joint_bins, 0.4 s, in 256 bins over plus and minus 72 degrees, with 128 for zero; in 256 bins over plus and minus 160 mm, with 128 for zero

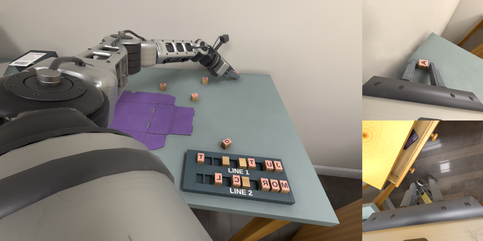R joints 93 98 -79 133 -81 100 -101, 270 -370 113, 0 0 -100, -68 -74 0, 34. L joints 68 60 -80 57 -50 30 -54, 642 450 17, 78 -29 -56, -35 -94 1, 34. Torso joints 311. Base. Head 54 46. Camera 87 65 385, 41 57 -72, 81 -58 0

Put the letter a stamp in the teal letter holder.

128 128 128 128 128 128 128 78 128 128 128 128 128 128 128 0 128 128 128 128 128 128
